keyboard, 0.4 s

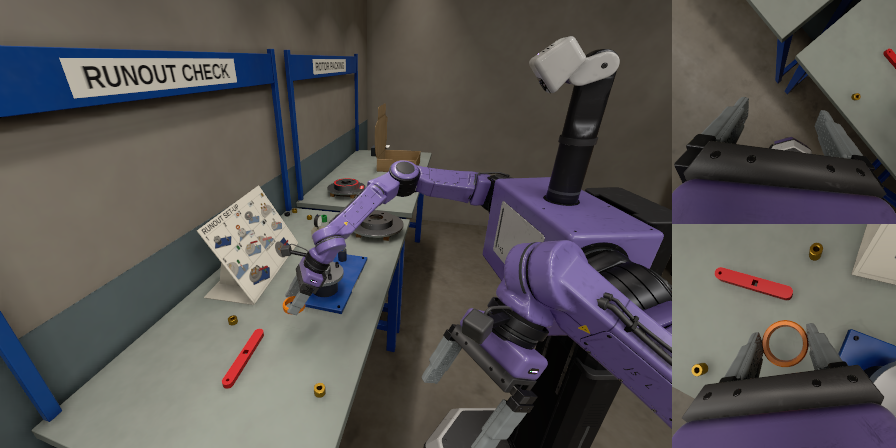R -147 591 732, -53 84 -13, -22 1 98, 61. L 144 415 289, -47 87 -17, -35 0 94, 94. Base. Camera 1551, -2 43 90, 100 4 0

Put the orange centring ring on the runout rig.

R> d34 r27 w82 e11 x9
